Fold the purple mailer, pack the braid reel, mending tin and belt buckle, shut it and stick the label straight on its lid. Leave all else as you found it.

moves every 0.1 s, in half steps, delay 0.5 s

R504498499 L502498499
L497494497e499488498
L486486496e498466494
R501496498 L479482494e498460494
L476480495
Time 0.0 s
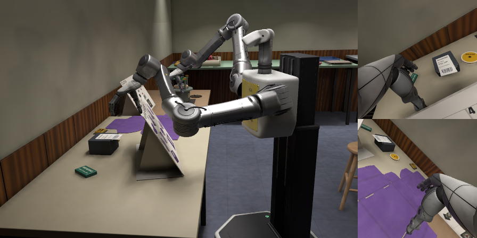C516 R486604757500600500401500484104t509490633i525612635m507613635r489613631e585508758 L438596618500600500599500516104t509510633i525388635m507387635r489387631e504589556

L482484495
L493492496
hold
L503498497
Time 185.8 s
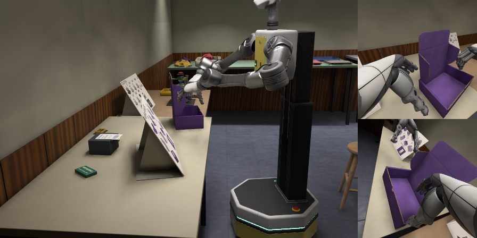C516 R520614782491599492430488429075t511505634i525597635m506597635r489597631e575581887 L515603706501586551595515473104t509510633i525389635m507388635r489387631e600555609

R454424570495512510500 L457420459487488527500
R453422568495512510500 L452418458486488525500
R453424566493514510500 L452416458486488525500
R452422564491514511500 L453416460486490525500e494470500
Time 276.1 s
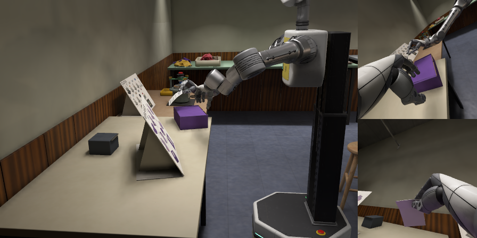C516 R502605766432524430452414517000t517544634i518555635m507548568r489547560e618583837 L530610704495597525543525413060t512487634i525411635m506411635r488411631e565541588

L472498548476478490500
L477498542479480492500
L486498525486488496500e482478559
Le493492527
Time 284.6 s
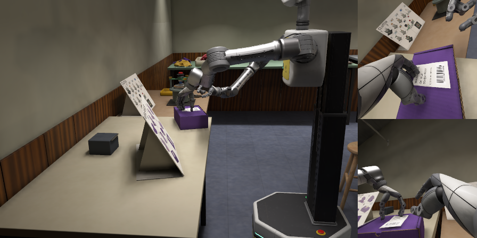C516 R532612794444530423434427519012t515531634i516571635m507547580r489544571e642567853 L508628750505600495569493428061t512487634i525409635m507411635r488411631e545545652

hold
R501498498 Li500499500
L502502493t501497500i500504500m500502501r500504500
L502486493t501493500i500507500m500506501r500507500
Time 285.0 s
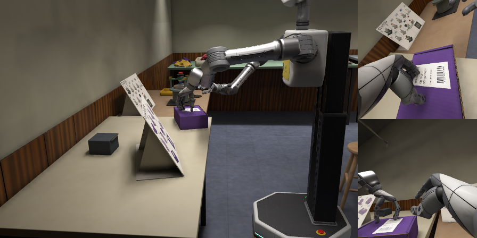C516 R533610799444530423434427520012t515531634i516571635m507547580r489544571e643564854 L508628750505600495569493428059t512487634i525412635m506411635r488411631e545545652

L499478498499506498500t502490500i500510500m500511500r500510500e498476507
L495478506504518499500t502490500i500505500m500507499r500505500e497476511
L495488510506528498500t501496500i500504500m500505499r500505500
L491496513508534498500t500497500m500503500
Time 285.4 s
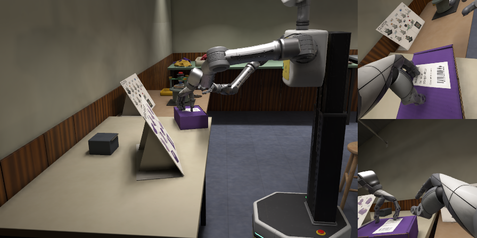C516 R533610799444530423434427520012t515531634i516571635m507547580r489544571e643564854 L508628749505600494569492428057t513486634i525415635m506411636r488413632e545545652

L490498515510538497500t500495499i499504500m500503500
L488498516510540497500t500500499i500501500m500500501
L489498514508538498500t500497500i500502500m500501500
L491498513508538500500t500502501i500498500
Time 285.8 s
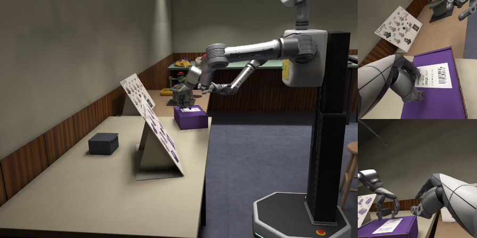C516 R533610799444530423434427520012t515531634i516571635m507547580r489544571e643564854 L507625751505600495558493419039t514477634i525423635m506421635r489421632e544540653

L493504510508534500500
L497512509506524498500t500501500
L499520504504512499500
L501522502
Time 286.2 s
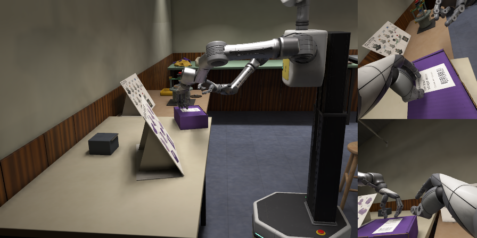C516 R533610799444530423434427520012t515531634i516571635m507547580r489544571e643563854 L504625754507600499537497407035t514475633i525425635m506422636r488422632e544539657

L501518498
L503512495498500501500
L503502495
L505488496m500499501
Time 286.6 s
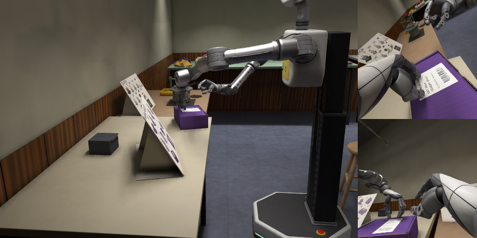C516 R533610799444530423434427520012t515531634i516571635m507547580r489544571e643563855 L503628757508600503520501402036t514475634i524423635m506423635r489422632e546546660

L516478499500500500500
L536478502e494470495
L544490502
L534508501
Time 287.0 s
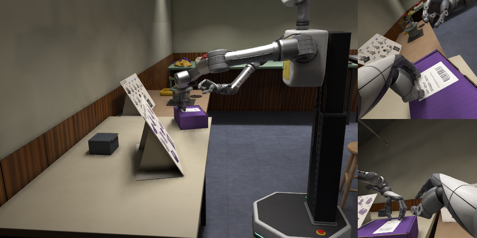C516 R533610799444530423434427520012t515531634i516571635m507547580r489544571e643564854 L503629757507600502519501402036t514475634i524423635m506424635r489422632e546548661

L515520500
L506524498
L501516498
hold
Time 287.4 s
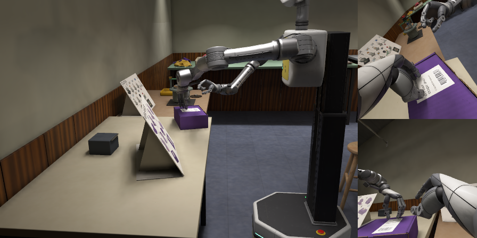C516 R533610799444530423434427520012t515531634i516571635m507547580r489544571e643563854 L509626758507600502519501402036t514475634i524423635m506423635r489422632e545542659

L503500495
L505486496
L516478499
L537476504
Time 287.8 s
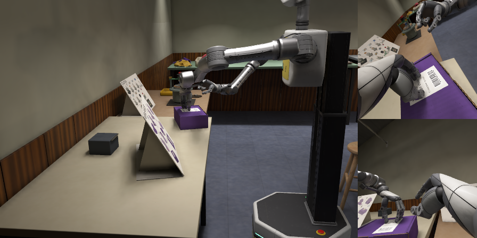C516 R533610799444530423434427520012t515531634i516571635m507547580r489544571e643563854 L510629758507600503519501402036t514475634i524423635m507424634r489422632e545544659

L545492503e499478502
L534510501
L516520499
L506522498
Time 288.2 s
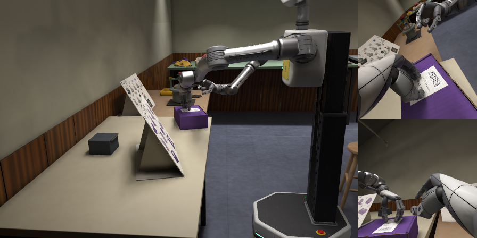C516 R533611799444530423434427520012t515531634i516571635m507547580r489544571e643564854 L511627758507600502519501402036t514475634i524423635m506423635r489422632e545542658

L504516499
hold
L505500494
L505484496
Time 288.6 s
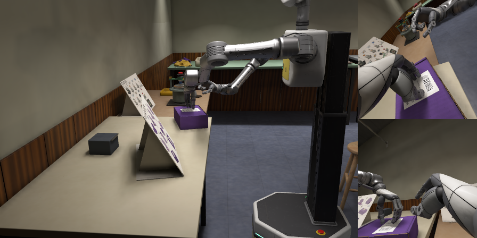C516 R533610799444530423434427520012t515531634i516571635m507547580r489544571e643564855 L517628759507600502519501402036t514475634i524423635m506423635r489422632e545540658

L516476499
L537476504
L544492502
L532510501
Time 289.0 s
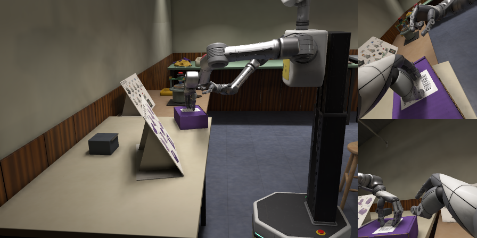C516 R533610799444530423434427520012t515531634i516571635m507547580r489544571e643564854 L517629759507600503519501402036t514475634i524423635m506423635r489422632e545541658

L516522497e501516510
L506524498
L501514498
L503508497
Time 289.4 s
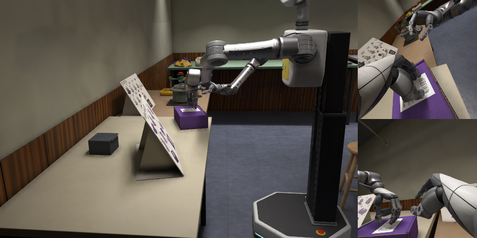C516 R533610799444530423434427520012t515531634i516571635m507547580r489544571e643564855 L522626760507600502519501402036t514475634i524423635m506423635r489422632e544538657

L503496495
L503476497
L503454497500500500500
L504438499499500504500
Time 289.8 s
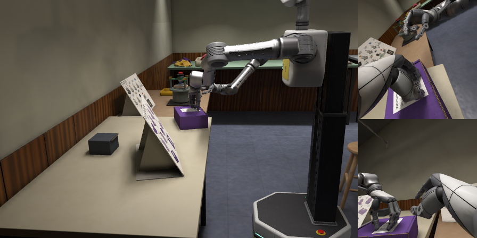C516 R533610799444530423434427520012t515531634i516571635m507547580r489544571e643564854 L524629761507600503519501402035t514475634i524423635m507424634r489422632e545540657

L505448496
L506472498
hold
hold
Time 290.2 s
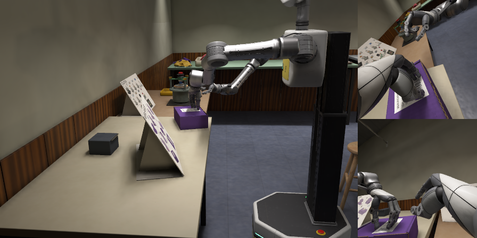C516 R533611799444530423434427520012t515531634i516571635m507547580r489544571e643564854 L524625760507600502519501402036t514475634i524423635m506423635r489422632e544537656

L501498498
hold
L503496497501500502500
L503496495
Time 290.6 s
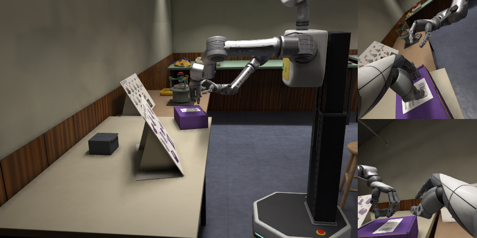C516 R533610799444530423434427520012t515531634i516571635m507547580r489544571e643564855 L524619760505600502519501402036t514475634i524423635m506423635r489422632e544533655

L503498495
hold
hold
hold
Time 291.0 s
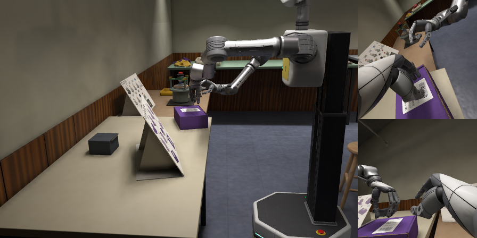C516 R533610799444530423434427520012t515531634i516571635m507547580r489544571e643564855 L524619760505600502519501402036t514475634i524423635m506423635r489422632e544533655

Rt499496500i500503500 L509490474502496501500t499504500i500496500m500496500r500496500
Rt499493500i500507500 L516480449506492505500t499508500i500493500m500493500r500493500
Rt498490500i500510500 L522472425510488505500t498511500i500490500m500490500r500490500
Rt498489500i500511500 L525468415512486505500t498511500i500489500m500489500r500489500
Rt498489500i500511500 L525468414512486505500t498511500i500489500m500489500r500489500
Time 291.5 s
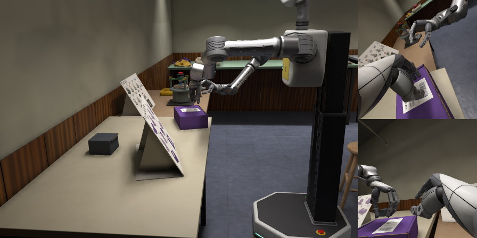C516 R533610799444530423434427520012t515531634i516571635m507547580r489544571e643564855 L524619760505600502519501402036t514475634i524423635m506423635r489422632e544533655

Rt498489499i500511500 L525468415510486505500t498511500i500489500m500489500r500489500
Rt498489499i500511500 L526470417510486505500t498511500i500489500m500489500r500489500e528520398
Rt498489499i500511500 L527468415510486505500t498511500i500489500m500489500r500489500
Rt499492500 L526468413510486505500i500493500
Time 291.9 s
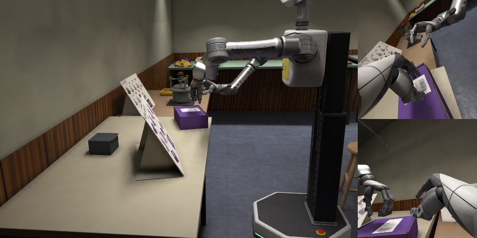C516 R533610799444530423434427520026t514521634i516581635m507547580r489544571e643564855 L527613748500600508527507404056t513485634i525413635m507413635r488412632e545537636

L525470414510486505500
L522474425509488503500
L519478438507490502500
L512486463504494501500
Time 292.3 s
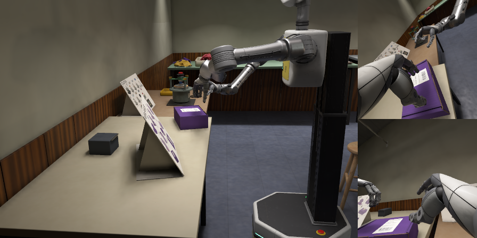C516 R533610799444530423434427520047t512508634i516595635m507547580r489544571e643563854 L532607731494599515536516408084t510499634i525399635m507399636r488398632e551542614

hold
L501500498500500500500
hold
hold
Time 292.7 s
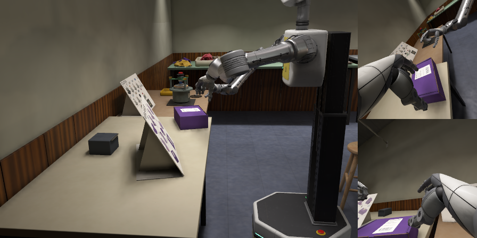C516 R533610799444530423434427520053t511503634i516598635m507547580r489544571e643564854 L535602718490597521543523412092t510503634i525395635m507395635r488395632e559545596

hold
hold
hold
L502500499
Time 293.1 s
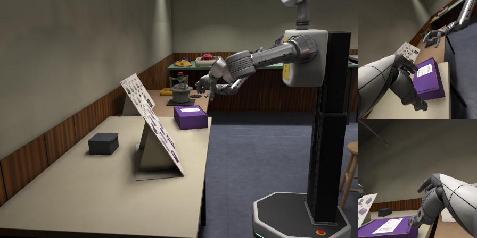C516 R533610799444530423434427520053t511503634i516598635m507547580r489544571e643564854 L536601715489597521544524414092t510503634i525395635m507395635r488395632e561545594

hold
L501500498
hold
hold
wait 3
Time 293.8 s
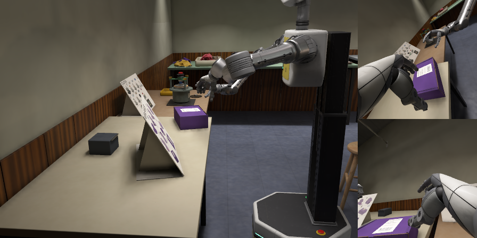C516 R533610799444530423434427520053t511503634i516598635m507547580r489544571e643564854 L536601715489597521544524413092t510503634i525395635m507395635r488395632e561545594

hold
hold
hold
hold
